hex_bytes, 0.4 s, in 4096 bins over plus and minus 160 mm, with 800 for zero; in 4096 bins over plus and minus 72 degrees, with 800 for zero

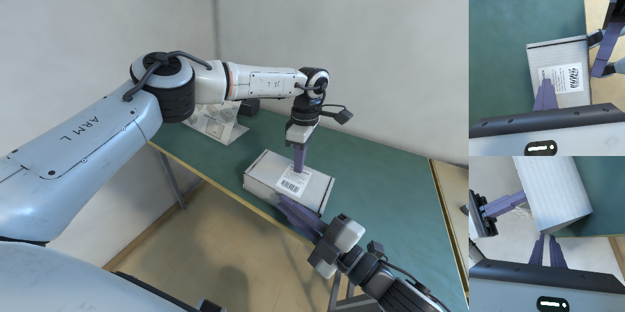R 138 390 236, -55 16 82, -28 89 -36, 14. L 208 368 350, 15 99 -8, -60 2 -80, 0. Base. Head 20 42. Camera 462, 0 67 74, 100 0 0

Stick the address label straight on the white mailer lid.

8027FD804800800800E897FC98C80C800800800FFF800800800800800
